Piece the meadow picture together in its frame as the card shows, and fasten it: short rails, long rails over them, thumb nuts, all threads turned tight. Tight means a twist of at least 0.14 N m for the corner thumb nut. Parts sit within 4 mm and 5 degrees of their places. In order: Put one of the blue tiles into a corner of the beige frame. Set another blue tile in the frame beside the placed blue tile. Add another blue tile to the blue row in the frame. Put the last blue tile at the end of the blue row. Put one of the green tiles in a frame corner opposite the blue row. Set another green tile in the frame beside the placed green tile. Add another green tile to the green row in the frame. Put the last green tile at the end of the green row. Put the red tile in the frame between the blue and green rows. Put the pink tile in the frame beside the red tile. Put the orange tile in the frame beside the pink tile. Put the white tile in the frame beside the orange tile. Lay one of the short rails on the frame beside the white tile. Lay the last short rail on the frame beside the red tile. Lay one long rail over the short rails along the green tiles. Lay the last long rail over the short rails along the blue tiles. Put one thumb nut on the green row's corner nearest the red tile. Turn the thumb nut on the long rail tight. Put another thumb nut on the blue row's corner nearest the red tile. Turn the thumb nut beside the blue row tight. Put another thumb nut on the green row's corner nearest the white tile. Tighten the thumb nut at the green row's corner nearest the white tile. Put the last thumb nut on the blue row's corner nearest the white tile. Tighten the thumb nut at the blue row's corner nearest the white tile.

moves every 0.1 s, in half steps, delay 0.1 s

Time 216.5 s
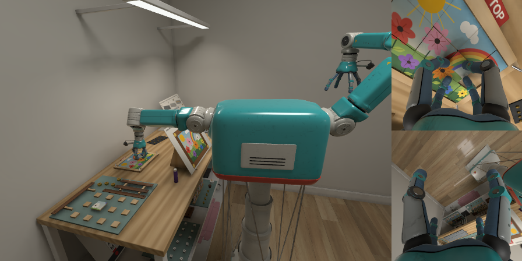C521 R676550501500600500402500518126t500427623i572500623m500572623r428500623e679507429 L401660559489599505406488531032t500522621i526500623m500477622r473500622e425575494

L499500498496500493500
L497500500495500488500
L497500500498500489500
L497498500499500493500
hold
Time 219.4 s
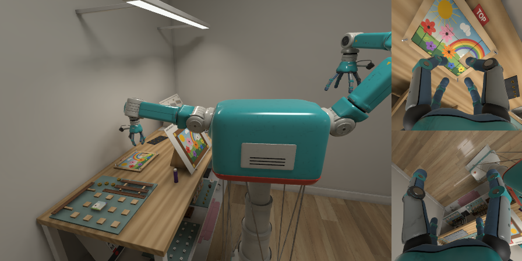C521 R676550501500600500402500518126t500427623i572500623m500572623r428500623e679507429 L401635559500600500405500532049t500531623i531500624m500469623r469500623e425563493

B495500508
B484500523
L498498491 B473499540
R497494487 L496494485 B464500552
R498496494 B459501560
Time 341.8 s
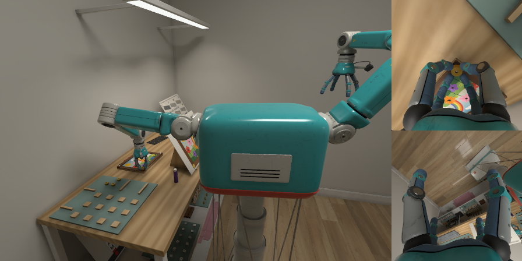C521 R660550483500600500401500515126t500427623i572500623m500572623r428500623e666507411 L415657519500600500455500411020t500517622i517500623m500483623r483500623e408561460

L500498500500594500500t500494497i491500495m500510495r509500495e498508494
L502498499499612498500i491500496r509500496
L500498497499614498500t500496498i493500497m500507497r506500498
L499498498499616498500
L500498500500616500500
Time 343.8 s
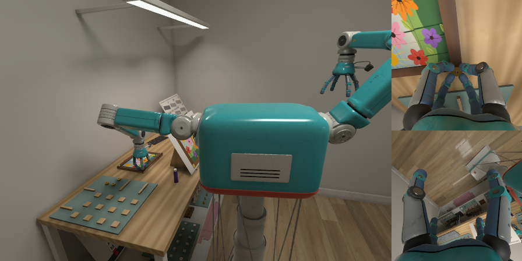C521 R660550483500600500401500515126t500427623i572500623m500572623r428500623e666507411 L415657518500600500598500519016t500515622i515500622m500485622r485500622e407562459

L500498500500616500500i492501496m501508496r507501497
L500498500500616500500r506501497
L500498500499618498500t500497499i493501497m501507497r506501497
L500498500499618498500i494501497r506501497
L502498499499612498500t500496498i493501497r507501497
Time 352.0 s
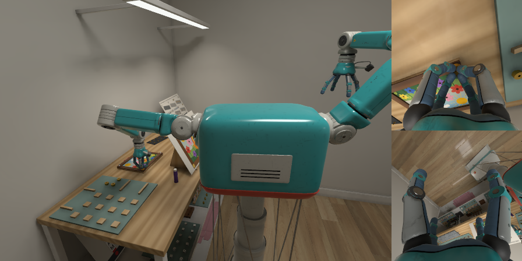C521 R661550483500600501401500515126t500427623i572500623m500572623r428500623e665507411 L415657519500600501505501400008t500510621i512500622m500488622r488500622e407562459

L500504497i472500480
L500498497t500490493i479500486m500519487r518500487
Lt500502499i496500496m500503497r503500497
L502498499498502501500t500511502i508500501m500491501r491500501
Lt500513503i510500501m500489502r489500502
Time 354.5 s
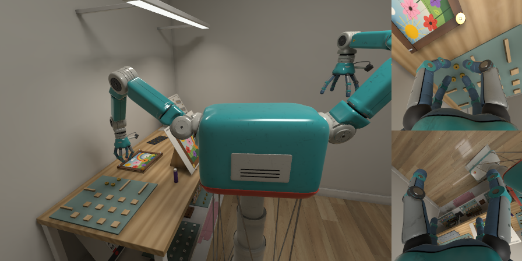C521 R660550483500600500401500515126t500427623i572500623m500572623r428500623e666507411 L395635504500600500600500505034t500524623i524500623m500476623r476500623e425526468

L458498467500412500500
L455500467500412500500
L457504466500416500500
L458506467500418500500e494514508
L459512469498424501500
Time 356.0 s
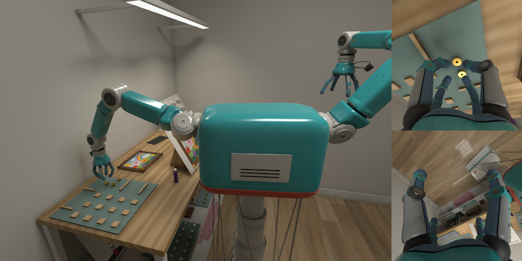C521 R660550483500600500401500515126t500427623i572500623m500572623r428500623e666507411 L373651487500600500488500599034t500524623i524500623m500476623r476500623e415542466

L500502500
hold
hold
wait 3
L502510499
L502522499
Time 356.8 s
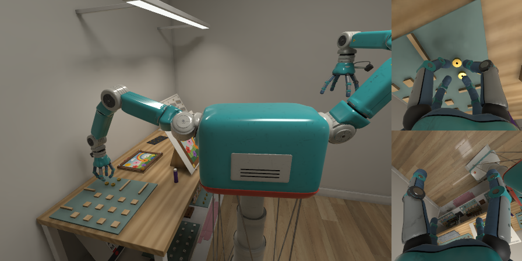C521 R660550483500600500401500515126t500427623i572500623m500572623r428500623e666507411 L373652487500600500488500599034t500524623i524500623m500476623r476500623e414543466

L499528498
L498528501
L500524500
L500516500
L500506500
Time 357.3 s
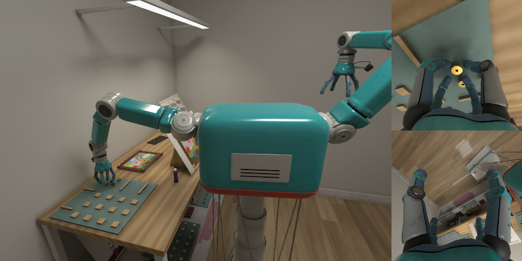C521 R660550483500600500401500515126t500427623i572500623m500572623r428500623e666507411 L373660487500600500488500599034t500524623i524500623m500476623r476500623e410550459

L500500500
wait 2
Lt500495500i492500500m500507500r507500500
Li490500500m500510500r510500500
Lt500495500i495500500m500507500
Lt500495500i495500500m500505500r505500500
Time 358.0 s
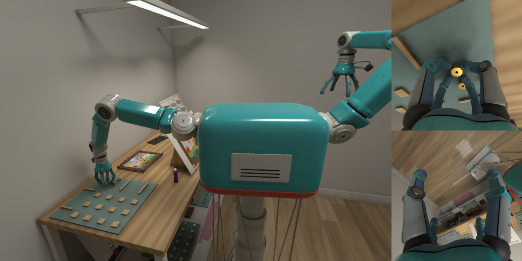C521 R660550483500600500401500515126t500427623i572500623m500572623r428500623e666507411 L373660487500600500488500599027t500520623i519500623m500480623r480500623e410552458

Lt500495500m500503500r503500500
Lt500498499i495500498m500504498r504500498
Lt500496497i490500495m500509495r509500495
Lt500494496i487500493m500513493r512500493
Lm500511495r511500494
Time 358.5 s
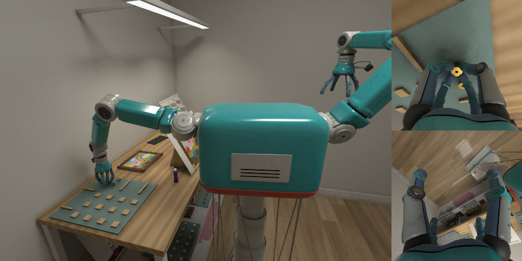C521 R660550483500600500401500515126t500427623i572500623m500572623r428500623e666507411 L373660487500600500488500599017t500516623i515500623m500485622r485500623e410552458

hold
hold
L500492500m500510495
L500486500
L502480499
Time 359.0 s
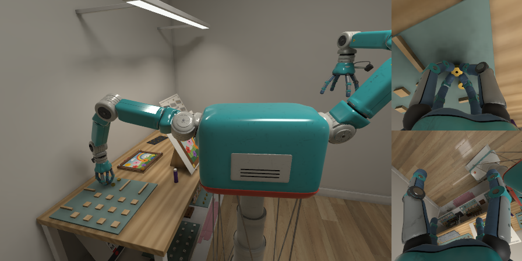C521 R660550483500600500401500515126t500427623i572500623m500572623r428500623e666507411 L373660487500600500488500599016t500515622i515500622m500486622r486500622e410551459

L502476499500498500500
L500470500500494500500
L500470500500490500500
L500478500
hold
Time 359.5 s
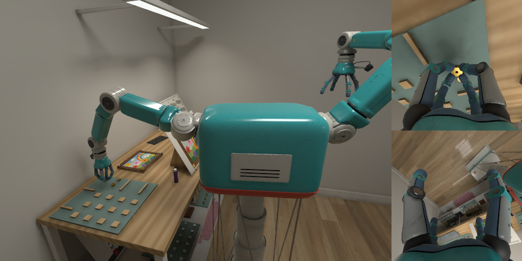C521 R660550483500600500401500515126t500427623i572500623m500572623r428500623e666507411 L373654487500600500484500599016t500515622i515500622m500486622r486500622e414545465

hold
hold
hold
Le496502488
hold
Le496502488
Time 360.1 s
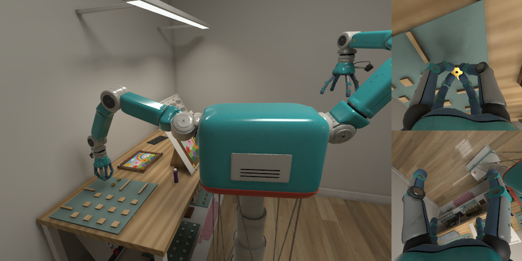C521 R660550483500600500401500515126t500427623i572500623m500572623r428500623e666507411 L373653487500600500483500599016t500515622i515500622m500486622r486500622e414544465

Le496500485
L500496500
Le496502488
hold
Li488501494r510501495
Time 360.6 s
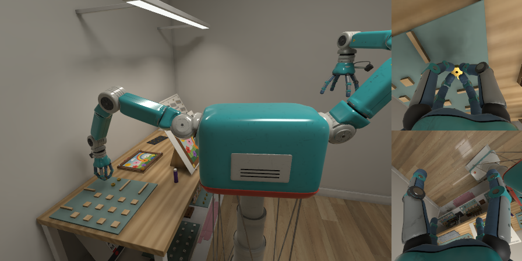C521 R660550483500600500401500515126t500427623i572500623m500572623r428500623e666507411 L373653487500600500483500599016t500515622i515500622m500486622r486500622e413544462

Li488501494r510501495e497502490
L499498498i488501494r510501495
Li488501494r510501495
L500498497500498500500i488502494r510502495e498502491
Li488502494r510502495e497502490
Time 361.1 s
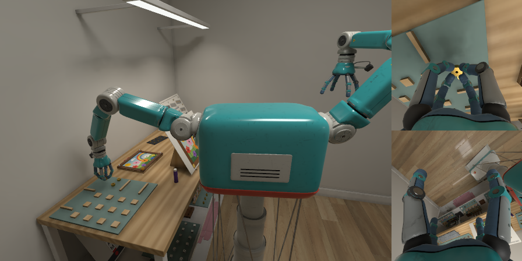C521 R660550483500600500401500515126t500427623i572500623m500572623r428500623e666507411 L373653487500600500483500599016t500515622i515500622m500486622r486500622e412545460

L501498502i488502494r510502495
Li488502494r510502495
Li488502494r510502495
Li488502494r510502495
Li488502494r510502495
Li488502494r510502495
Li488502494r510502495
L500496500i488502494r510502495
L500484500500486500500i488502494r510502495
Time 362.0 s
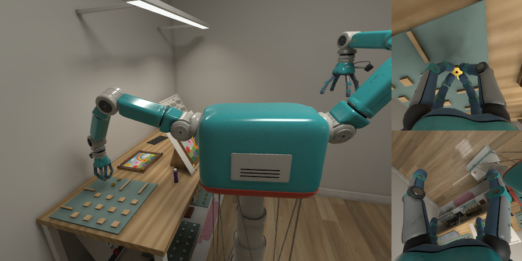C521 R660550483500600500401500515126t500427623i572500623m500572623r428500623e666506411 L373653487500600500482500598016t500515622i515500622m500486622r486500622e411545459

L501468504500468500500i488502494r510502495
L502458509500454500500i488502494r510502495
L501454514501446502500i488502494r510502495
L501456520500438500500i488502494r510502495
L502458524500434500500i488502494r510502495
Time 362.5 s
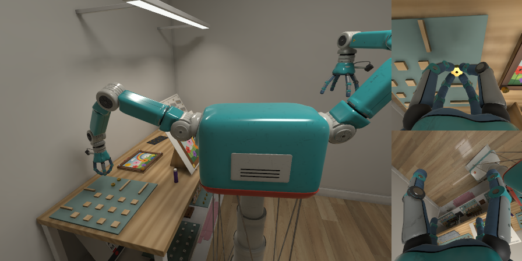C521 R660550483500600500401500515126t500427623i572500623m500572623r428500623e666506411 L373645489500600500453500588016t500515622i515500622m500486622r486500622e413540458

L500464531498428501500i488502494r510502495
L502470537498424501500i488502494r510502495
L503478542500420500500i488502494r510502495
L503484544500416500500i488502494r510502495
L503488544500414500500i488502494r510502495
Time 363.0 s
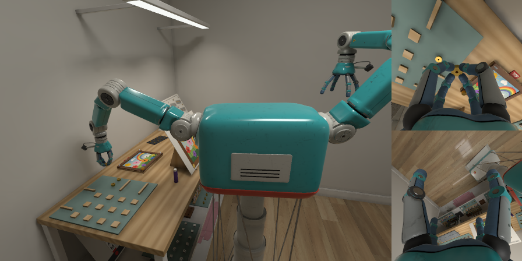C521 R660550483500600500401500515126t500427623i572500623m500572623r428500623e666506411 L373637498500600500408500539016t500515622i515500622m500486622r486500622e415538460

L502492547501412502500i488502494r510502495
L502496547501412502500i488502494r510502495
L502498547500412500500i488502494r510503495
L502498547500412500500i488503493r510503495
L502500547501414502500i488503493r510503495
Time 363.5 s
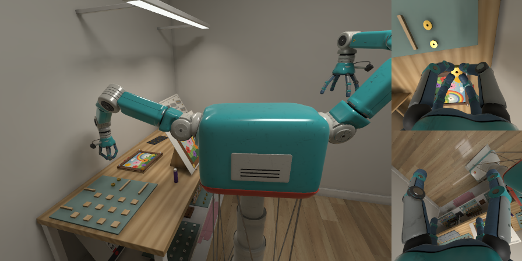C521 R660550483500600500401500515126t500427623i572500623m500572623r428500623e666507411 L374635511500600500408500460016t500515622i515500622m500486622r486500622e412544462

L503502544501418502500i488503494r510503495
L503504544500420500500i488503494r511503495
L501510546500424500500i488503494r511503495
L501516543500430500500i488503494r511503495
L502522540501434502500i488503494r511503494
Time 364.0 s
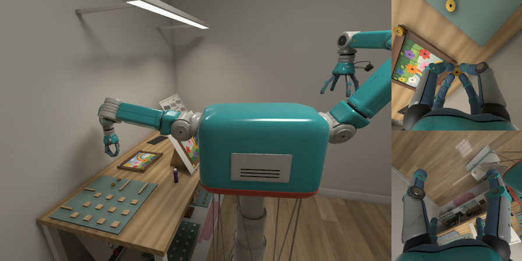C521 R660550483500600500401500515126t500427623i572500623m500572623r428500623e666507411 L375637523500600500460500408016t500515622i514500622m500486622r485500622e409558464

L502528534501440502500i488503494r511503494
L501530527500448500500i488503494r511503494
L500532518500456500500i488503494r511503495
L500532510501470502500i488503494r511503495
L501528504501482502500i488503494r511503495
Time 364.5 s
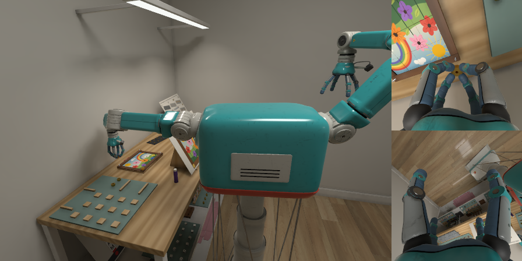C521 R660550483500600500401500515126t500427623i572500623m500572623r428500623e666507411 L375645532500600500511500401016t500515622i515500622m500486622r486500622e410571472

L501524502i488503494r511503494
L500522500i488503494r511503494
L500518500500500500500i488503494r511503494
L500512500i488503494r511503494
L500506500i488503494r511503494
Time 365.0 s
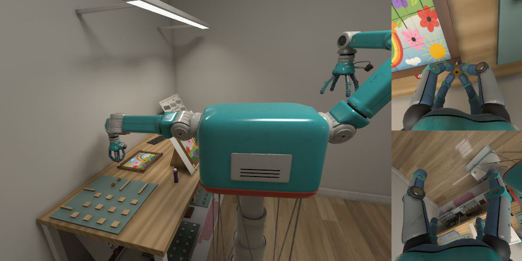C521 R660550483500600500401500515126t500427623i572500623m500572623r428500623e666507411 L375652533500600500520500402016t500515622i515500622m500486622r486500622e411575473

Li488503494m500509495r511503494
Li488503494r511503495
Li488503494r511503495
Li489503494r511503494
Li489503494r511503494
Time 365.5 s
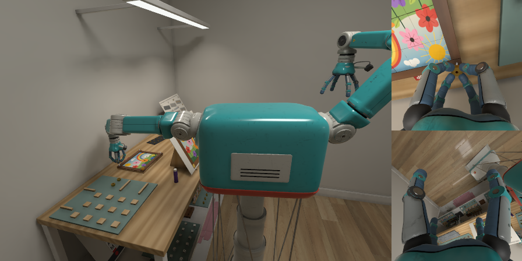C521 R660550483500600500401500515126t500427623i572500623m500572623r428500623e666506411 L375653533500600500519500402016t500515622i514500622m500486622r486500622e411576474

Li489503494r511503494
Li488503495r511503495
Li488503495r511503495
Li488503495r511503495
Li488503494r511503495
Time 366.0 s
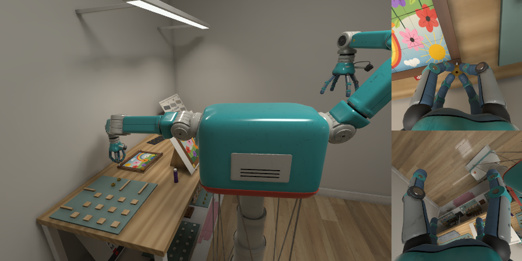C521 R660550483500600500401500515126t500427623i572500623m500572623r428500623e666506411 L375653533500600500519500402016t500515622i515500622m500486622r486500622e411576474

L499500498t500494497i488503494r511503494
L499502498i488503494r511503494
L499506498i488503494r511503494
L499506498i488503494r511503495
L500506500i488503494r511503495
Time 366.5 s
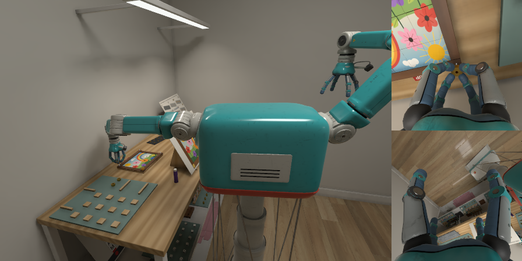C521 R660550483500600500401500515126t500427623i572500623m500572623r428500623e666506411 L375654533500600500519500402016t500515622i515500622m500486622r486500622e411577474

L500506500i488503494r511503495
L500508500i488503494r511503494
L500510497i488504494r511504494
L499508498i488504494r511504494
L499504498i488504494r511504495
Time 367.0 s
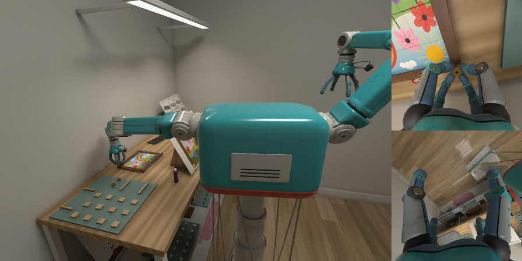C521 R660550483500600500401500515126t500427623i572500623m500572623r428500623e666507411 L375656533500600500519500402016t500515622i515500622m500486622r486500622e411579474

L499500498500504500500i488504493r511504494
L499500498500510500500i488504493m500509496r511504494
L499500498500524500500i488504493r511504494
L500498500500542500500i488504494r511504495
L500498500500570500500i488504494r511504495
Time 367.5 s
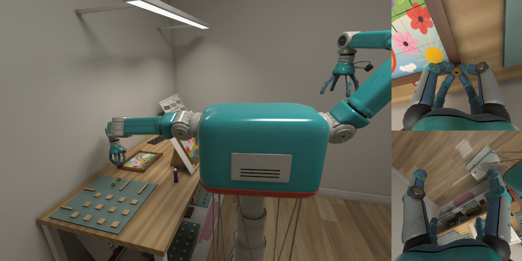C521 R660550483500600500401500515126t500427623i572500623m500572623r428500623e666506411 L375657533500600501511501401016t500515622i515500622m500486622r486500622e411579475

L500500500500596500500i488504494r511504495
L499500498500608500500i488504494r511504494
L499500498499610498500i488504494r511504494
L499500498499610498500i488504494r511504494
L499500498500612500500i488504494r511504495
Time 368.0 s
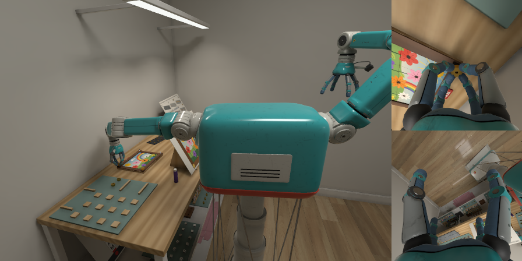C521 R660550483500600500401500515126t500427623i572500623m500572623r428500623e666506411 L375657533500600500433500426016t500515622i515500622m500486622r486500622e412580475

L499498498500610500500i488504494r511504495
L499498498500612500500i488504494r511504495
L499500498500612500500i488504494r511504494
L499500498500610500500i488504494r511504494
L499500498500610500500i488504494r511504494
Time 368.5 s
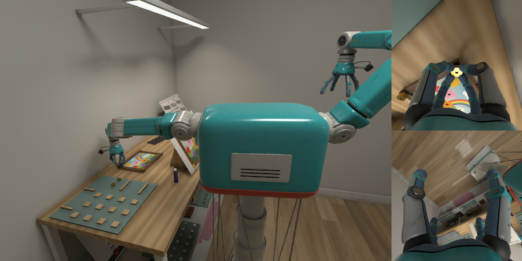C521 R660550483500600500401500515126t500427623i572500623m500572623r428500623e666506411 L375657533500600500402500521016t500515622i515500622m500485622r486500622e411580474

L499500498500612500500i488504495r511504495
L500500500499612498500i488504495r511504495
L500500500499612498500i488504495r511504495
L500500500502610499500i488504494r512504494
L500500500502610499500i488504494r511504495
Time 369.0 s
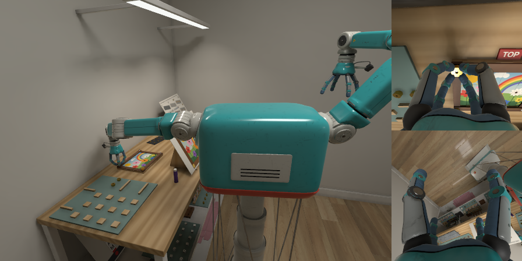C521 R660550483500600500401500515126t500427623i572500623m500572623r428500623e666506411 L375657533500600500467500594016t500515622i514500622m500486622r486500622e412581475

L500500500500612500500i488504494r511504495
L500500500500612500500i488504494r511504495
L500500500500612500500i488504494r511504494
L500500500499612498500i488504494m499509496r512504494
L500500500500610497500i488504494m499509496r512504494
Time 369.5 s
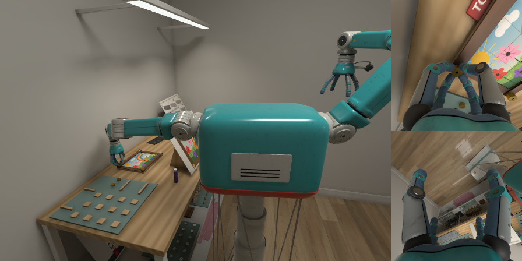C521 R660550483500600500401500515126t500427623i572500623m500572623r428500623e666506411 L375657533499600500564500577016t500515622i514500622m500486622r485500622e411581474

L500500500500610497500i488504494m499509496r511504495
L500500500500612500500i488504494m499509496r511504495
L500500500500612500500i488504494m499509496r511504495
L500498500499612498500i488504494m499509496r512504494
L500500500499610498500i488504494m499509496r512504494
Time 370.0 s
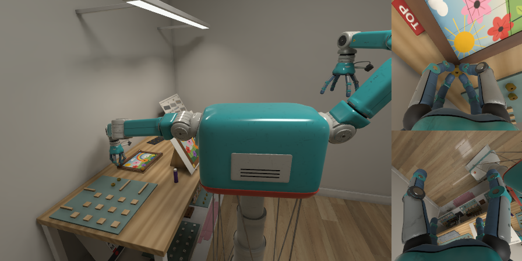C521 R660550483500600500401500515126t500427623i572500623m500572623r428500623e666506411 L375657533499600500599501484016t500515622i514500622m500486622r485500622e411581474

L500500500500594500500i488504494m499509496r512504494
L499498498502572499500i488504494m499508496r512504494
L499498498499542498500i488504494m499508496r512504494
L500500500500516500500i488504494m499508496r512504494
Li488504494m499508496r511504494
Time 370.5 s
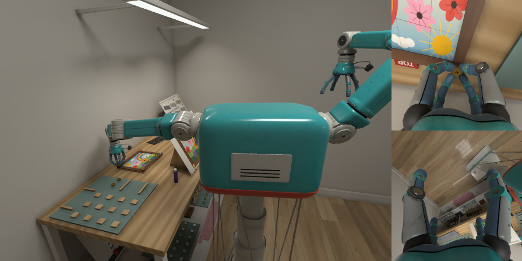C521 R660550483500600500401500515126t500427623i572500623m500572623r428500623e666507411 L375657533500600500562500421016t500515622i515500622m500486622r486500622e412582474

L499498498500500500500i488504494m499508496r512504494
Li488504494m499508496r512504494
Lt500495498i490503495m499507497r510503495
L500500500500498500500t500498499i496502498m500503499r504502498
L500500500500490500500t500501500i501500500m500499500r499500500
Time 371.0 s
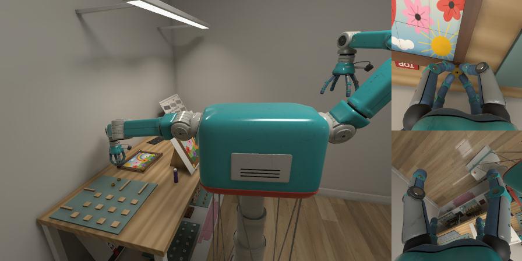C521 R660550483500600500401500515126t500427623i572500623m500572623r428500623e666506411 L375657533500600500561500421016t500515622i515500622m500486622r486500622e411582474

L502498499500456500500t500502500i502500500m500498500r498500500
L500498500500414500500t500502500i502500500m500498500r498500500
L499498498500390500500
L500498500501384502500
L500496500501384502500
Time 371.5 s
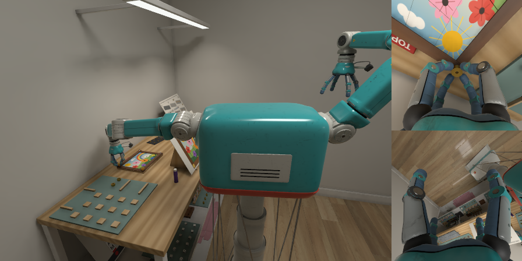C521 R660550483500600500401500515126t500427623i572500623m500572623r428500623e666507411 L375657533500600500593500464021t500518622i517500623m500483622r483500622e412582474

L500496500500382500500t500501500i502500500m500498500r498500500
L500496500500382500500t500502501m500497501r498500501
L500498500501382502500
L499496498501384502500i502500501r498500501
L500496497500384500500
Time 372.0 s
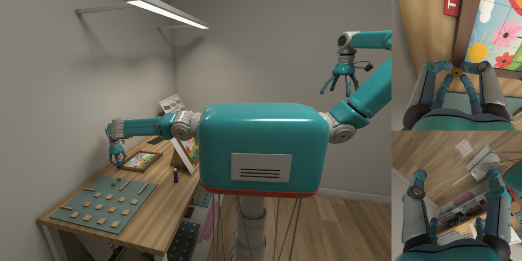C521 R660550483500600500401500515126t500427623i572500623m500572623r428500623e666506411 L375657533500600500575500566025t500519623i519500622m500481623r481500623e412581474

L502496499500384500500t500501500m500499500
L500498500498384501500
L500498500498382501500
L502498499501382502500
L500496500501384502500
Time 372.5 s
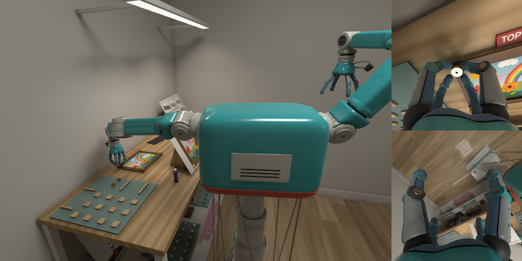C521 R660550483500600500401500515126t500427623i572500623m500572623r428500623e666506411 L375657533500600500477500597027t500520623i520500623m500480623r480500623e412580475

L500498497500384500500
L500498500500384500500
L500496500500384500500e500502500
L500496500501382502500
L500498497498384501500
